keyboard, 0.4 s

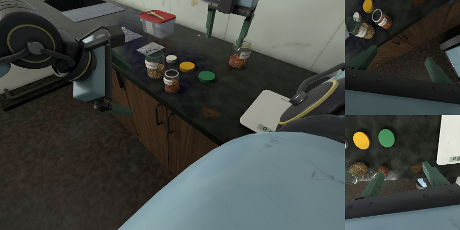R 151 204 495, -1 100 4, 80 3 -60, 88. L -113 251 318, 37 80 47, 11 47 -88, 110. Camera 409, 0 74 68, 100 0 0

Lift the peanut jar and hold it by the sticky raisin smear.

R> d50 f14 w69 i1 e48 j4 L> d85 f35 w52 i4 q18 l30
